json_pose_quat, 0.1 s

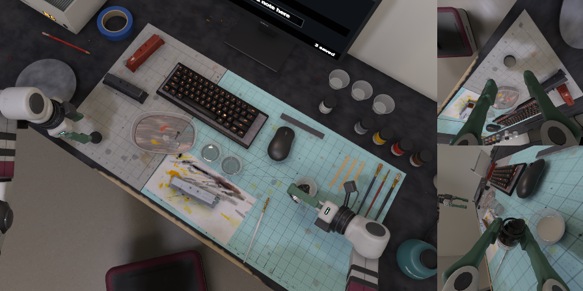R 283 -489 74, 71 55 -43, -15 -48 -86, 29. L 560 32 112, 5 -22 -97, 97 23 0, 52. Camera 176 -234 1015, 28 -8 -96, -21 -98 2
{"right": {"position": [0.283, -0.489, 0.074], "rotation": [0.439, -0.806, 0.255, -0.304], "gripper": 0.029}, "left": {"position": [0.560, 0.032, 0.112], "rotation": [0.089, 0.618, 0.778, -0.072], "gripper": 0.052}}

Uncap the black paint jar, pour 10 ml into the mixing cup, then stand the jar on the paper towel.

{"right": {"position": [0.283, -0.488, 0.074], "rotation": [0.456, -0.799, 0.266, -0.287], "gripper": 0.000}, "left": {"position": [0.560, 0.033, 0.112]}}
